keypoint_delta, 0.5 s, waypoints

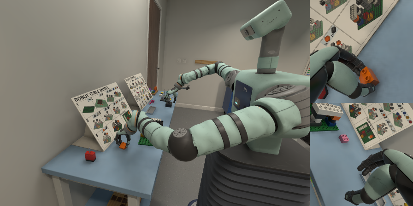R 137 351 1033, 0 100 0, -97 0 -22, 45, tips 12 10 104, 18 68 105, 3 68 105. L -142 464 636, 0 100 1, 91 0 -42, 26, tips 13 -20 104, 17 -58 105, 3 -58 105. Base. Camera 483, 2 33 94, 100 -5 0

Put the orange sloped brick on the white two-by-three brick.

R500500500t500500500i500500500m500500500 L499452500486499502517499499t503471489i500520493m500511496
